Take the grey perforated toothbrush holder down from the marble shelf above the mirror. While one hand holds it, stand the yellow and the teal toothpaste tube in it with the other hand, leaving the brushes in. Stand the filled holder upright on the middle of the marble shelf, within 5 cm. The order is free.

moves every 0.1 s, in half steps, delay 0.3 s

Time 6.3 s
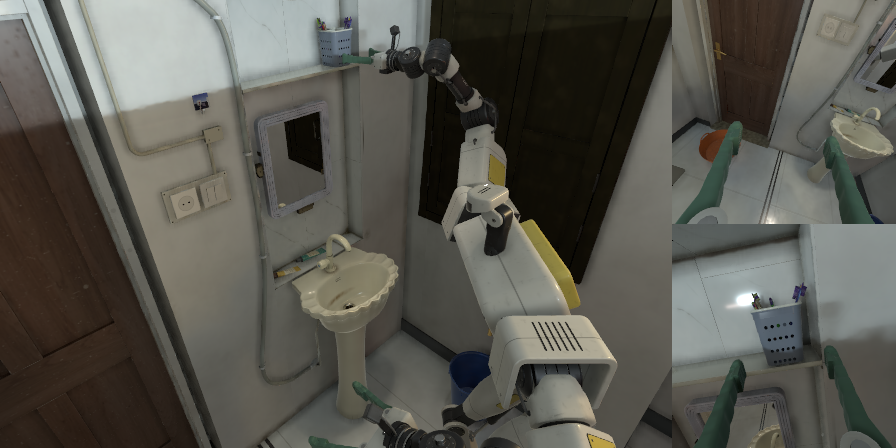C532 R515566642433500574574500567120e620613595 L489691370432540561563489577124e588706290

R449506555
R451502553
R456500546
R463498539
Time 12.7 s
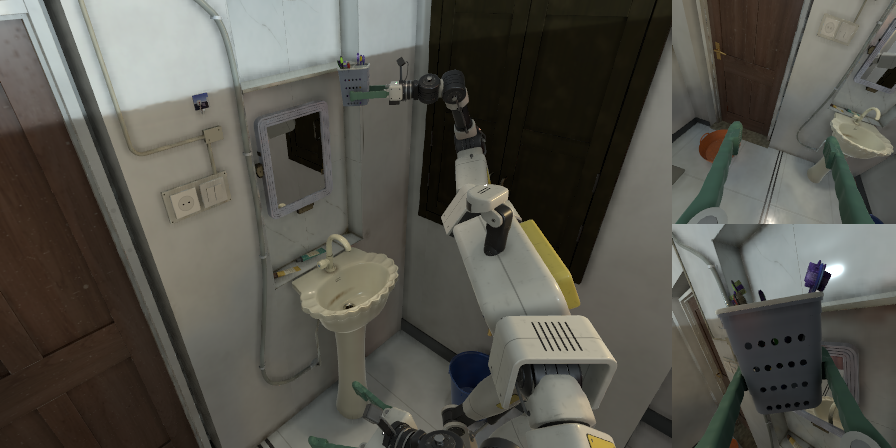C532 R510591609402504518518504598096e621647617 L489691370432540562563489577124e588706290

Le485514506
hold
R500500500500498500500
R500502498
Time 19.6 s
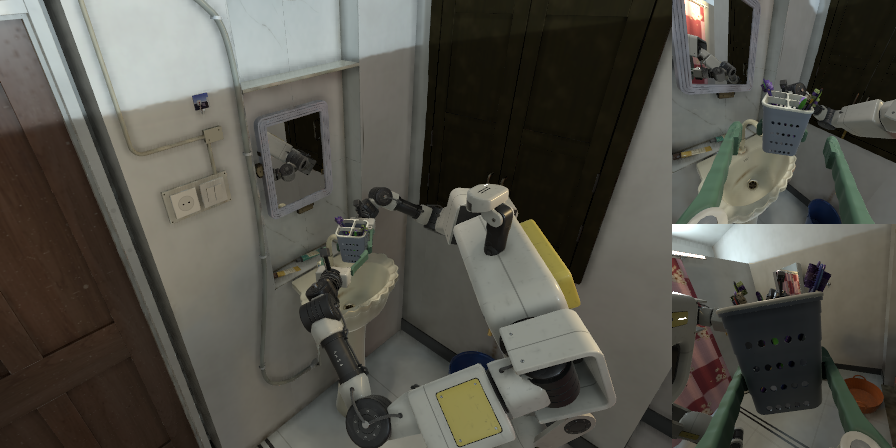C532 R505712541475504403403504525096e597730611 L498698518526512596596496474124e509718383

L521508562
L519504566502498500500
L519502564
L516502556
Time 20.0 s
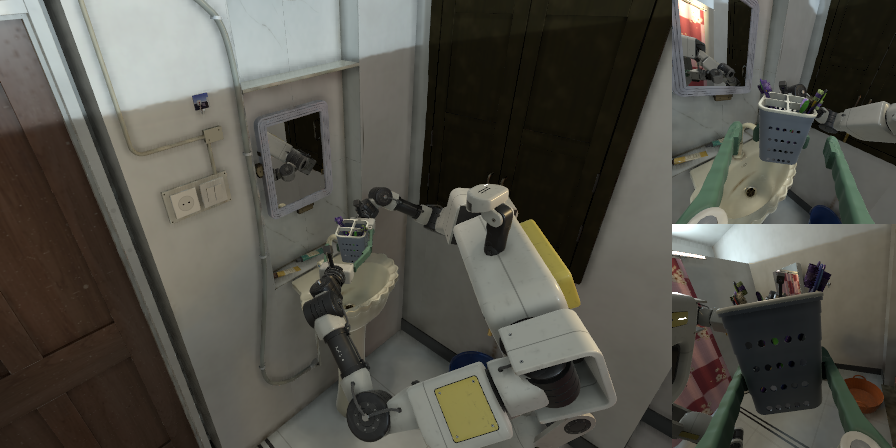C532 R505712541475505403403504525096e597730611 L501699527526509596597496474124e510720387

L513500549
L509500537
L508502525
hold
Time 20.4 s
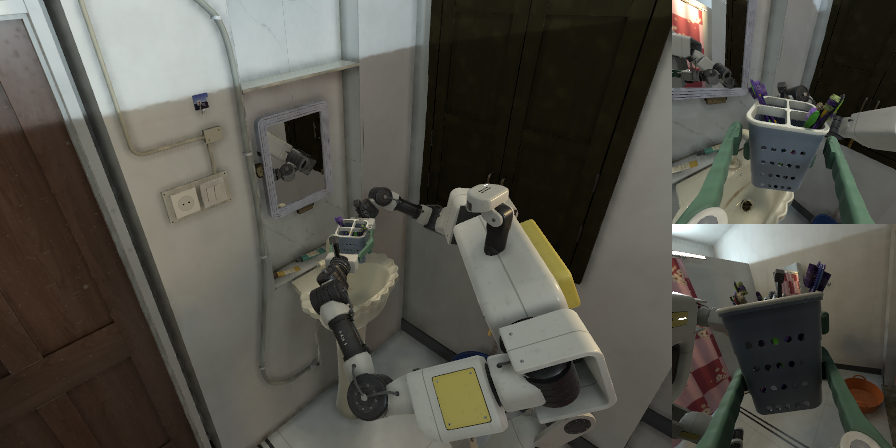C532 R505712541475504403403504525096e597730611 L504700540526509596597496475124e511719399

L500500502
hold
L500500500500500500460
L500500500500500500460
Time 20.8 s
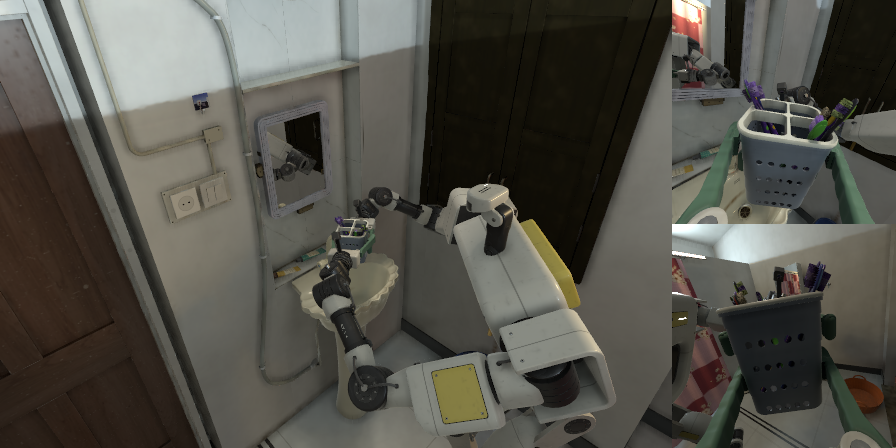C532 R505712541475504403403504525096e597730611 L506700545526509596597496475124e512718403

L500500500500500500460
L500500500500500500460
L500500500500500500490
L500500500500500500490
L500500500500500500490
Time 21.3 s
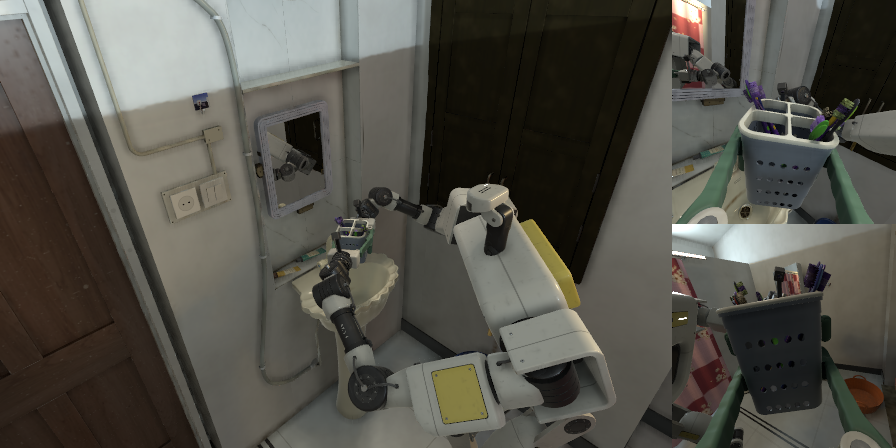C532 R505712541475504403403504525096e597730611 L506700545525509596597496475106e512718404

hold
hold
hold
hold
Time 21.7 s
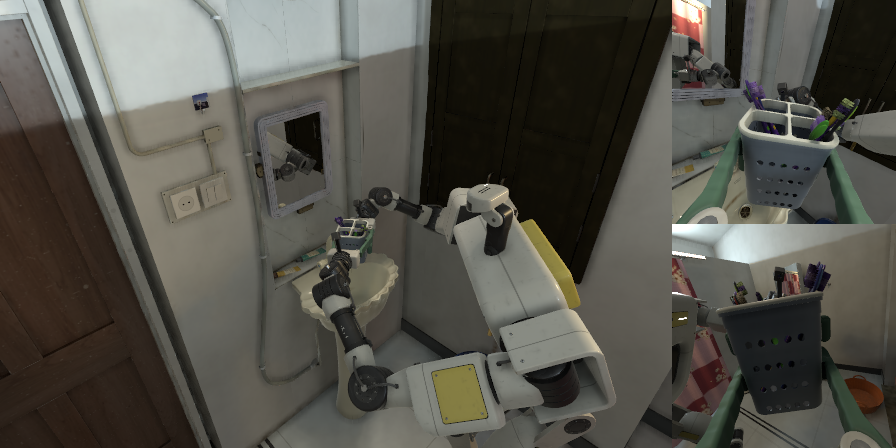C532 R505712541475504403403504525096e597730611 L506700545525509596597496475105e512718404

R500500500500500500520
hold
hold
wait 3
R503498510
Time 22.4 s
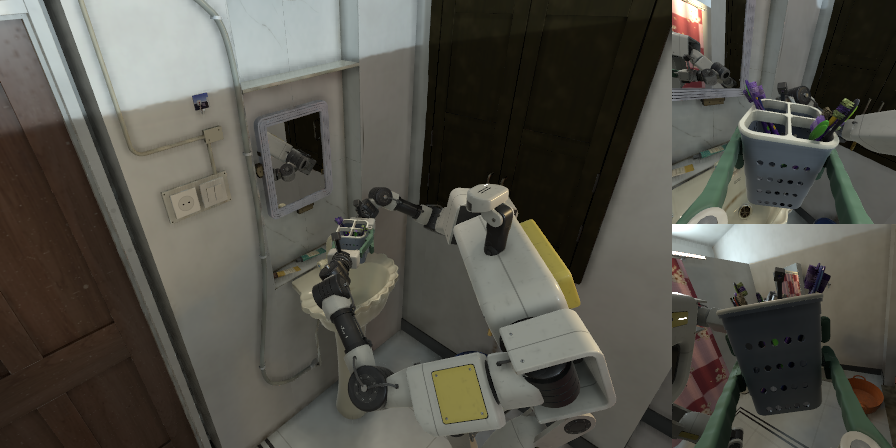C532 R505711541475504403403504525116e597730611 L506700545525509596597496475105e512718403

R508496527
R513494549
R516490571e531440532
R512492575502502498497e530426538
R505494568507502495500e516430528
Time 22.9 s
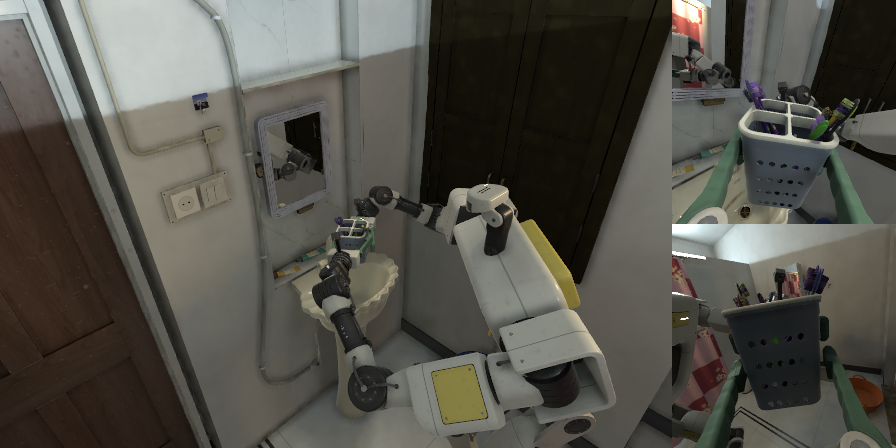C532 R505711542475504403403504525116e598728612 L506700545525509596597496475105e512718404

R493498551513504492492
R479504537518508487500
R469508526524510485492 L498502500
R462510517528510482500 L498506500
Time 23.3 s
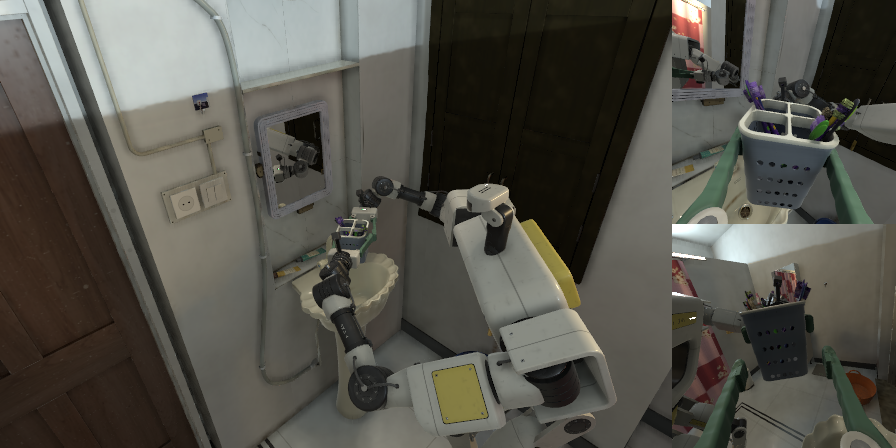C532 R508710559474507404404505527113e603715618 L506700545525509596597496475105e512718403

R463508511524510485493 L498508500
R473506506517508490500 L498508500
R482506504511506492500 L498508500500498500500
R485504506509506495500 L498506500e506512503
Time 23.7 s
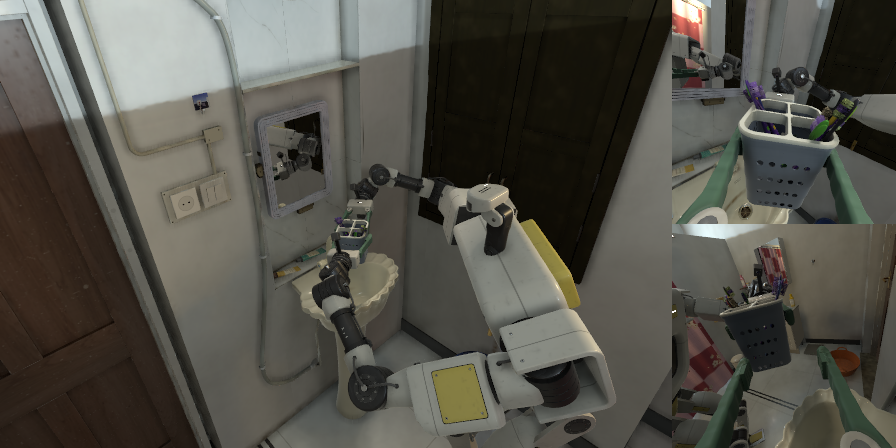C532 R502711565470526408407511534101e601699622 L505701545525509596597496475105e512718404

R485504506509506495500 L498506500e505510503
R485504506511504492493 L498506502
R481506507513506492500 L498510500
R477506507515506490500 L496512501500498500500
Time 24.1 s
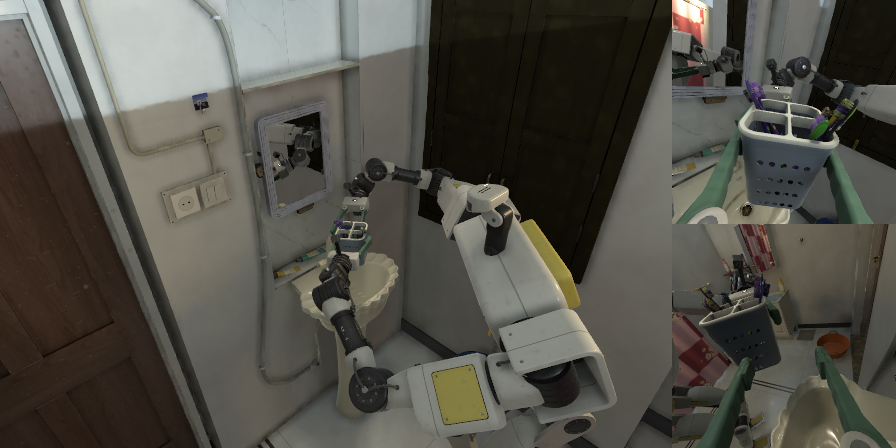C532 R498712566468536413409514539095e599691624 L505703545525509597597496476105e513720404

R477508507517506490500 L494516501
R477508507517506490493 L494516503500498500500
R478506505515506490500e458494492 L494516503
R478504505515506490500e467478494 L496514503500498500500
